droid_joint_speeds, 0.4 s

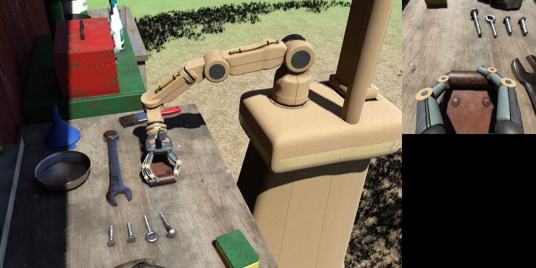R joints 9 90 39 -100 -85 163, 474 114 900, 3 78 -62, 99 4 10, 44, tips 0 -31 121, 10 20 122, -10 35 122. Torso joints 538. Camera 585 923 1612, -21 -79 -57, -97 26 0

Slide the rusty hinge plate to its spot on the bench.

[0.00, -0.04, 0.07, 0.00, 0.05, -0.05, 0.73, 0.000, 0.000, 0.000, 0.000, 0.000, 0.000, 0.000, 0.000, 0.000, 0.000]
